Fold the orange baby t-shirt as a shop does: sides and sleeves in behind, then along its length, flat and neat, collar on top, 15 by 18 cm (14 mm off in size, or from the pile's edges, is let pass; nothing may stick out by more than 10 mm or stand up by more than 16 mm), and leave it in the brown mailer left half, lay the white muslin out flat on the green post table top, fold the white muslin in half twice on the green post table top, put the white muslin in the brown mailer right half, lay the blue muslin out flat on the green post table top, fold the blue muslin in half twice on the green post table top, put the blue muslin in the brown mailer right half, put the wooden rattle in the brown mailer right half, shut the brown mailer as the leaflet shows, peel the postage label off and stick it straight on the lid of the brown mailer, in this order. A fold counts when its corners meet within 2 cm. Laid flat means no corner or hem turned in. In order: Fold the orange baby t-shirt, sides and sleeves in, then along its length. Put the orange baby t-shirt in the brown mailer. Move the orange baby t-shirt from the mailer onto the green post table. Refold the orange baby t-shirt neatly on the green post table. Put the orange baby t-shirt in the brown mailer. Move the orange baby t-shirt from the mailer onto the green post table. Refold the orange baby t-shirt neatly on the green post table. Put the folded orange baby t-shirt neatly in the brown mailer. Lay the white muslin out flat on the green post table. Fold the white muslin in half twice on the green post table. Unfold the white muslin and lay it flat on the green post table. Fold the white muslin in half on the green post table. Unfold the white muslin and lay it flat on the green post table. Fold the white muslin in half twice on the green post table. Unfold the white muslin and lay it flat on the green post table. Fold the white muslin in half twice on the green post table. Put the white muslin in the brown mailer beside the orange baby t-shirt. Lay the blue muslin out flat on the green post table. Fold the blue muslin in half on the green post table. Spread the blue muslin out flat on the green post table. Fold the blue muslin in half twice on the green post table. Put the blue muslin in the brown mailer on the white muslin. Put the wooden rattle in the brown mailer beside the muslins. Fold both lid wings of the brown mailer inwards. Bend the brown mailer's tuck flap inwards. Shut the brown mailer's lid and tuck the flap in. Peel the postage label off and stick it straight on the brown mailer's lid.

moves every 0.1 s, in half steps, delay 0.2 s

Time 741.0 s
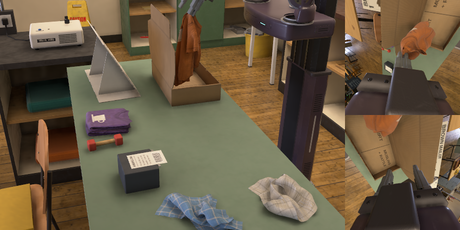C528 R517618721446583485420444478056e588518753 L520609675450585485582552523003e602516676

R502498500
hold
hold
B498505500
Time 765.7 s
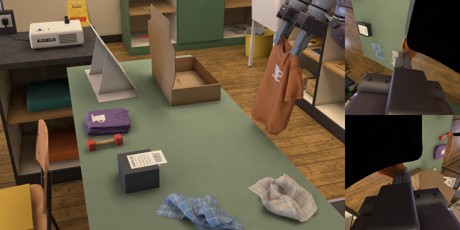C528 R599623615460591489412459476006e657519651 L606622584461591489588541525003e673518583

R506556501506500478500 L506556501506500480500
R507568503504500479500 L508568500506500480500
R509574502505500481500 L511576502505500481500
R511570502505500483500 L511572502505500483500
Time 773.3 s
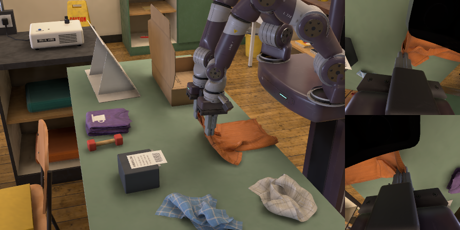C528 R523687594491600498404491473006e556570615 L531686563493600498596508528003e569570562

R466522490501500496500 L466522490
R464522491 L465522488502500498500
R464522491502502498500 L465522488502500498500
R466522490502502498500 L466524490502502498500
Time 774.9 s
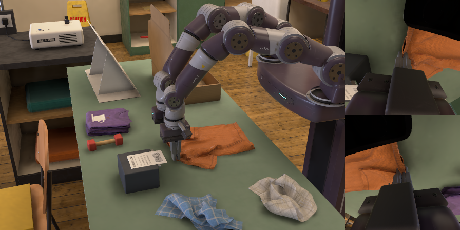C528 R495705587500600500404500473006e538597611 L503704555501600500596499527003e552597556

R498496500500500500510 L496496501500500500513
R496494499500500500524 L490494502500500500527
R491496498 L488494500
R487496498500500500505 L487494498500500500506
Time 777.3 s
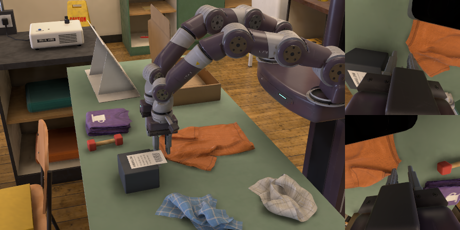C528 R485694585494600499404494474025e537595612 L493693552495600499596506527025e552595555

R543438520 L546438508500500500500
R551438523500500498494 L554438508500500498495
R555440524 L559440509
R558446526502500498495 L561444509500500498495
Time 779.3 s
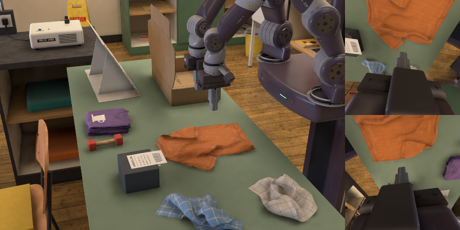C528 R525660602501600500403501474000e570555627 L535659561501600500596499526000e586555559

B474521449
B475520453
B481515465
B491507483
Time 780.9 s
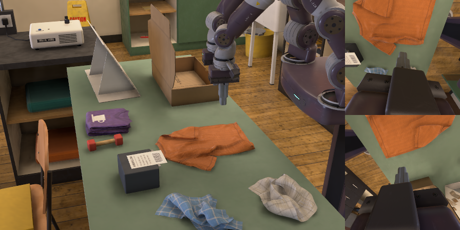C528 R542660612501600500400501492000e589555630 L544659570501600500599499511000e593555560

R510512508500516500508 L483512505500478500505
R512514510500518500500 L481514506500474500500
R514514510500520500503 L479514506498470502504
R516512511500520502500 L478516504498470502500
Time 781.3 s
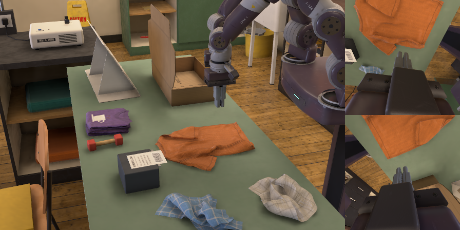C528 R544663614501600500400501504006e588555631 L540662571501600500596499528006e588558561

R516512511500520502503 L476516504500470502504
R514514510500520500500 L477516506500470500500
R514516510500522500503 L479516506500470500500
R514514510500522500500 L479516506500470502500
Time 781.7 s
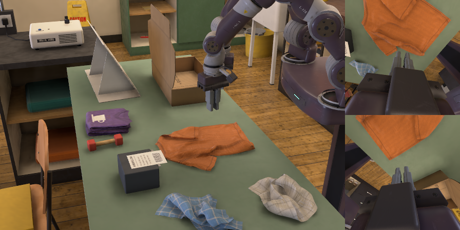C528 R547666616500600500402500519011e589556631 L534666573501600500587499550012e583562562

R514514510502520500503 L479516506500470502505
R516516509502520500500 L483516507500470500500
R516516507500520500500 L485516507500470500500
R513516506500520500500 L485518509498470502500
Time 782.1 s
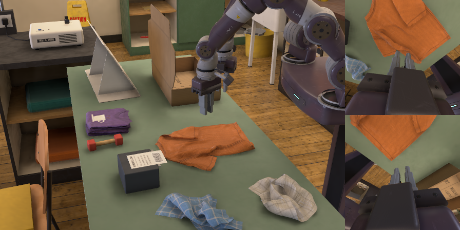C528 R550670619500600501406500535017e588557631 L530670574501600500573499569017e579567563

R515518505500520500505 L487520508498472502505
R515520503500522500500 L490520510500474500500
R513520502500526500503 L492520510500474500503
R512522500500528500500 L494520511500476502500
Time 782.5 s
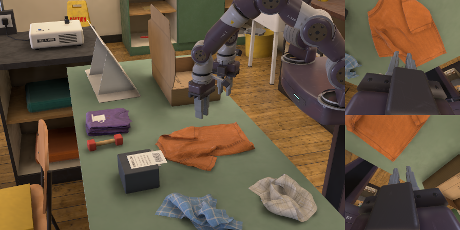C528 R552675620501600500414500550022e586558631 L526675576501600500556500583022e575571565

R514522499500530500500 L494522511500478502500
R514522497502530500500 L494524513500478500500
R513526495502530500505 L496526513500478500505
R513528493500530500500 L496526513500478502500
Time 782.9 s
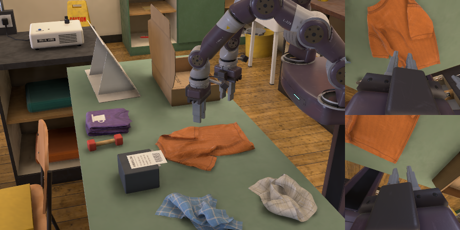C528 R555680620501600501427500569025e584561630 L524680579501600500540500592025e572575567

R513526493500530500500 L494526513500478502500
R515526493500530500500 L496526513500478500500
R515528493500530500505 L496526513500478500505
R513528493500530502500 L497526515500478502500
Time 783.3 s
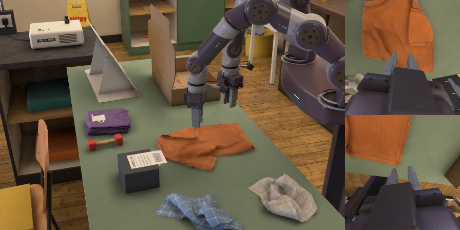C528 R557687618502600501445500584030e581565627 L523687582501600500523500597030e569580569

R513528493500528502500 L497526515500478502500
R511524494500526500500 L496524513500480500500
R511522496500524500503 L496520511500482500503
R509518496500520500500 L498516509500486500500
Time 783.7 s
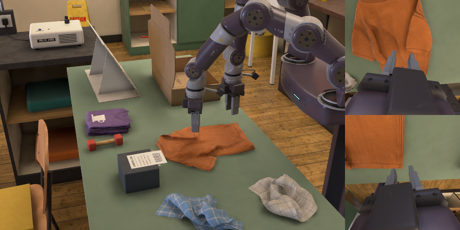C528 R560693617502600501465500594035e578569624 L522693585501600500507500600035e567586571

R507512497500514500500 L499512506500490500500
R506504499500508500500 L500504502500494502500
R504500499
L502498500
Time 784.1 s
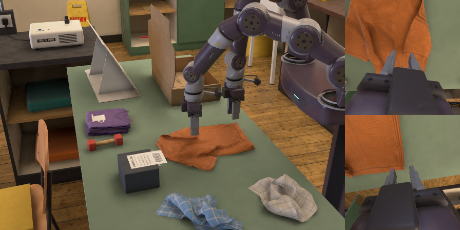C528 R561696616502600501476500597038e576572623 L521696587501600500498500600038e566588573

hold
hold
R500502500 L502502502
R502508500 L500508502
R502514500 L500512502
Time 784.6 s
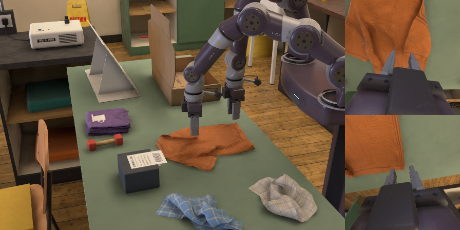C528 R561697616502600501476500597038e576572623 L521696587501600500498500600038e566589573

R500516500 L501516504
R502520500 L501518506
R502522500 L501520506
R502520500 L499518504
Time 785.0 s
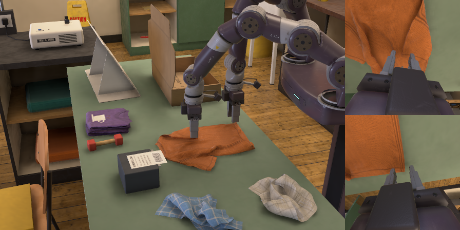C528 R561701616502600501476500597038e574575622 L520700588501600500498500600038e565592573

R502516500 L499516504
R502512500 L501514504
R502510500 L500508502
L502504500
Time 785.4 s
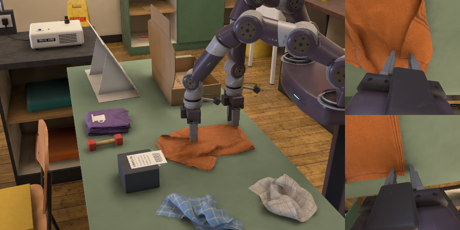C528 R561705616502600501476500597038e572579621 L520704589501600500498500600038e564595574

R502500500500500500495 L502500500500500500495
R502498498 L502498502
R501498496500500500495 L503500504500500500495
R503498493 L503500506
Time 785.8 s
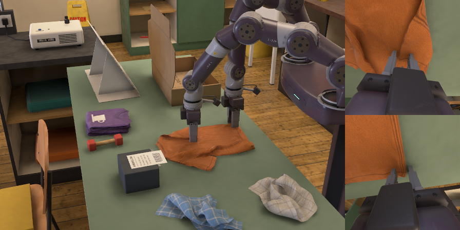C528 R561706616502600501476500597033e571580620 L520704589501600500498500600033e564596575

R503500493500500500495 L501498506500500500495
R503500493 L501498506
R503498493500500500495 L501500506500500500495
R503498495
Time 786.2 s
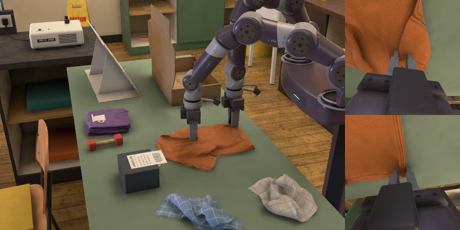C528 R561706615502600501476500597023e571580619 L520704590501600500498500600022e564596575

R503498495500500502495 L503498504500500500495
R503498495 L501498506
R503498493500500500496 L501500506500500500496
R503500493 L501500506
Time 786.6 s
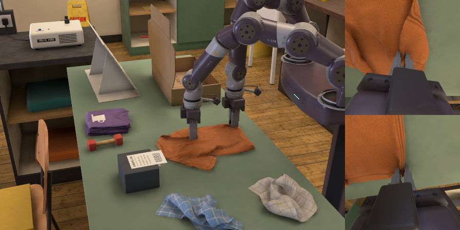C528 R561706613502600501476500597013e572580618 L520704591501600500498500600012e564597576

R503500495500500500495 L501498506500500502495
R503498495 L503498506
R503498495 L503500506500500500500
R503500495
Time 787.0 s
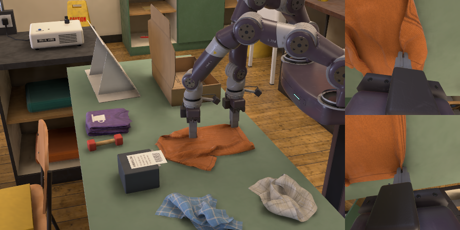C528 R562706612502600501476500597003e572580617 L520704593500600500498500600003e564596577

hold
hold
hold
hold
hold
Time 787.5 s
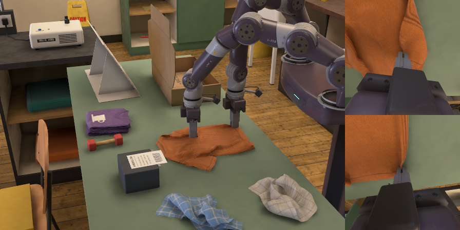C528 R562706612502600501476500597003e572580617 L520705593501600500498500600003e564597577

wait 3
R502496500 L502494498500502500500
R502492498 L501488496500504500500
R502488498 L500480492500508500500
R504484497 L500476490500510500500
R503482495 L502478487500510500500
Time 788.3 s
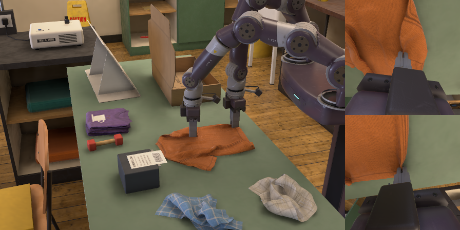C528 R562704612502600501476500597003e573579617 L520702592501600500502500600003e564595576

R503482493 L501478486500514500500
R504486489 L499480482500518500500
R504486487 L498484480500522500500
R505488485 L498486478500524500500
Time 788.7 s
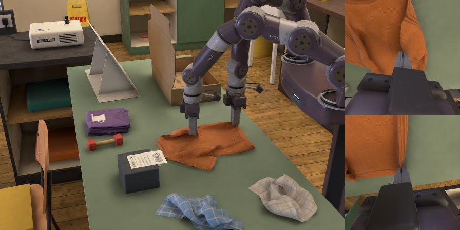C528 R562701610502600501476500597003e575576617 L519698589501600500512500599003e565591574

R505490483 L498488476500522500500
R505492483 L498492476500522500500
R505496485 L496494478500524500500
R506500487 L494498479500524500500
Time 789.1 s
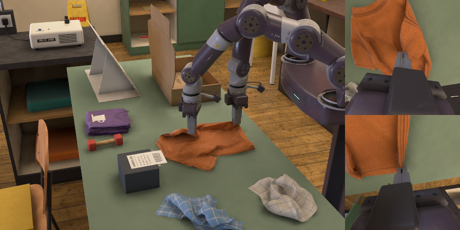C528 R563699606502600501476500597003e578574615 L518696584501600500530500595003e565589571

R506502487 L494500479500522500500
R504504487 L494504479500522500500
R504504487 L494506479500524500500
R504506489 L492506479500524502500
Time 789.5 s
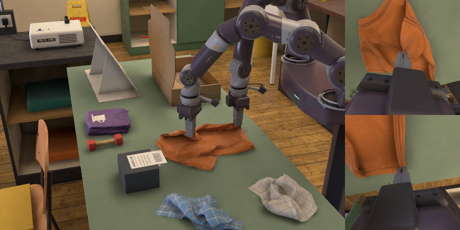C528 R564700603502600501476500597003e578575613 L517696579501600500546499589003e564590568

R504506489 L492508481500522502500
R504508491 L495512483498522500500
R505510493 L495514483498520500500
R503510493 L493516487500518500500
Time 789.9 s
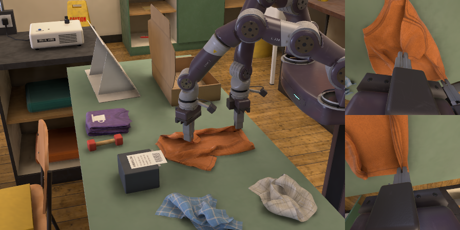C528 R564701601502600501476500597003e578577611 L515698575501600500561500579003e562592565

R503510495 L496520489500516500500
R503508495 L498516490500512502500
R504506497 L499510494500508502500
L501504496500504500500
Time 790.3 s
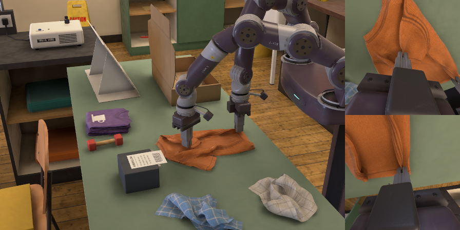C528 R565704600502600501476500597003e577579609 L513703572501600500570500571003e561596564

L502500498500502500500
hold
hold
R502500500 L502498498500504500500
R502502498 L503496495500508500500
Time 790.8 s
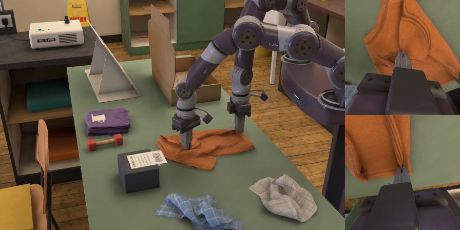C528 R565704600502600501476500597003e577579609 L513703571501600500572500570003e561596564

L506498491500510500500
R502500498500500500511 L506500491500508500500
R503500493
R504500489500500500510 L502498500500502500500
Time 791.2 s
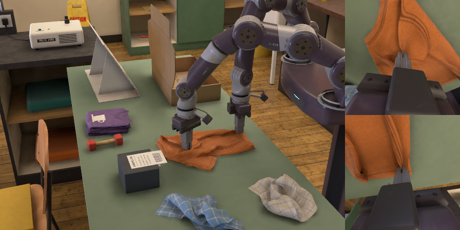C528 R565705599502600501476500597003e577580608 L514703570501600500576500565003e561596563

R504498489
R504498489
R505498485
R508496480
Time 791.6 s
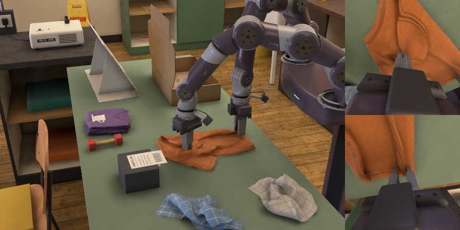C528 R565705597502600501476500597024e578580607 L514703569501600500577500564003e561596562

R508496478 L502498500
R506494480500500500492
R504484491
R501474506500500500494
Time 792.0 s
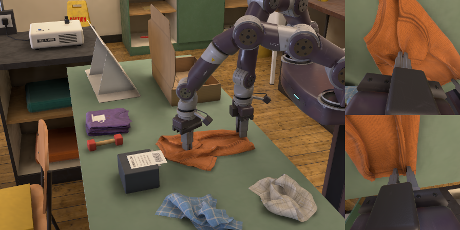C528 R566704593502600501477499597023e580580604 L514703569501600500577500564003e561596562

R492480524
R484492536500500500495
R482498542
R481502540
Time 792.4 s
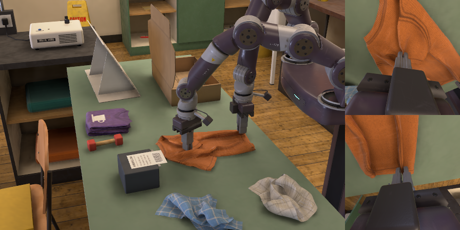C528 R565700595502600501476499597002e580576608 L514703569501600500577500564003e561596562

R488510525
R498518509
R502518500
R504514499
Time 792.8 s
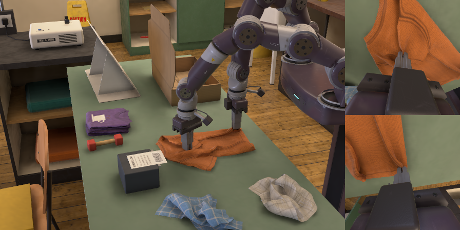C528 R562702602502600501476500597002e576578611 L514703569501600500577500564003e561596562

R502508500
R502500500
R502486500
R498476500
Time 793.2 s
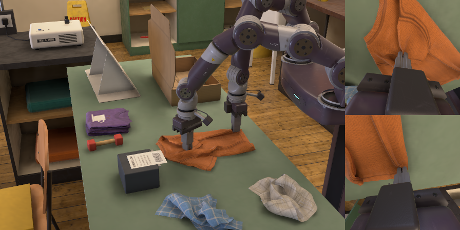C528 R562705602502600501476499597002e575580611 L514703569501600500577500564003e561596562

R483480497
R470490493
R464496491
R464498493
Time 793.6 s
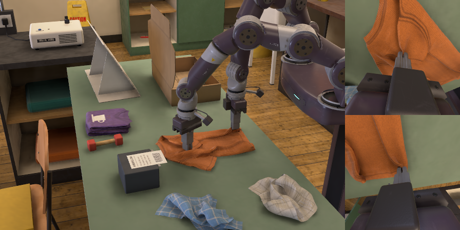C528 R559701601502600501476499597002e576577612 L514703569501600500577500564003e561596562

R479506496
R496516501
R502512502
R502504500
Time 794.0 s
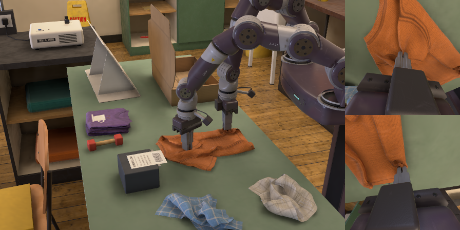C528 R553702600503600501476499597002e573580612 L514703569501600500577500564003e561596562

R502500500
hold
hold
R502506502
R502510502
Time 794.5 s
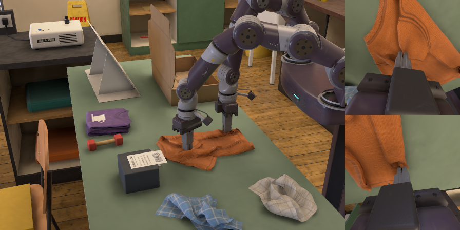C528 R553703600502600501476499597002e573581612 L514703569501600500577500564003e561596562

R502506502
R502500502
R502488502
R500478500
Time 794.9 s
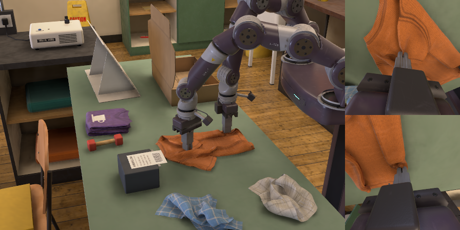C528 R553704600502600501476499597002e572581612 L514703569501600500577500564003e561596562

R485480497498500500500
R468490494498500502500
R462494493
R464498493500500502500
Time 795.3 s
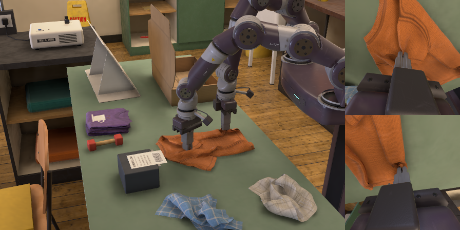C528 R549701600501600501476500597002e572580613 L514703569501600500577500564003e561596562

R479508496
R496518499
R502518500
R502514502
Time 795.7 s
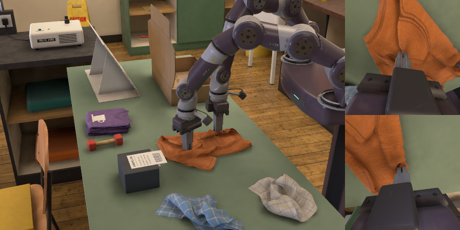C528 R544703598501600501477499597002e570583613 L514703569501600500577500564003e561596562

R502508502
R502502502
R502490502
R500478500
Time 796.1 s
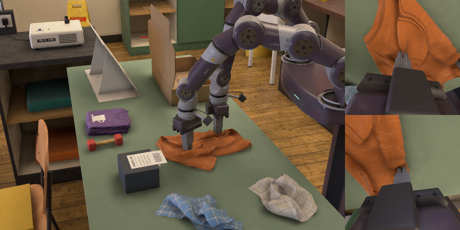C528 R544704598501600501476499597002e569584612 L514703569501600500577500564003e561596562

R486480499499500504500
R471490495497500507500
R464494495497500507500
R466498494499500506500
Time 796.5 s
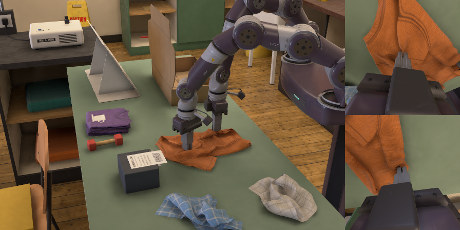C528 R541701598498600500476500597002e570582614 L514703569501600500577500564003e561596562

R481508497
R496518499
R502518500
R502512500
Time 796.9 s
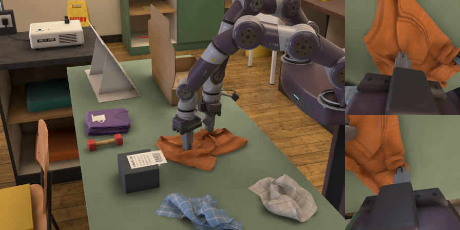C528 R536703597496600499477500597002e568585613 L514703569501600500577500564003e561596562

R502508502
R502502502
R502490502
R502480502
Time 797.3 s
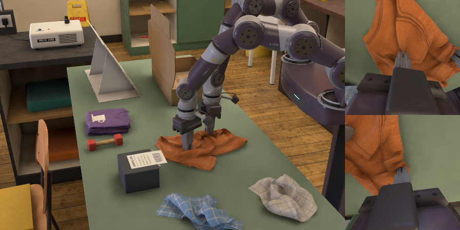C528 R536704597495600499476500597002e568585613 L514703569501600500577500564003e561596562

R502484500
R502492500
hold
hold
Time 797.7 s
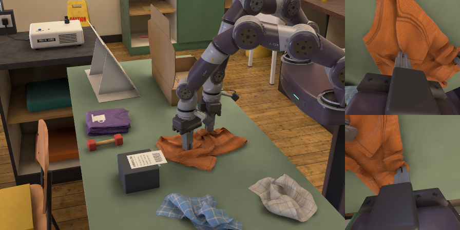C528 R536701597495600499476500597002e569583614 L514703569501600500577500564003e561596562

L502504500
L502508500
L502506500
R504498501
R509494502
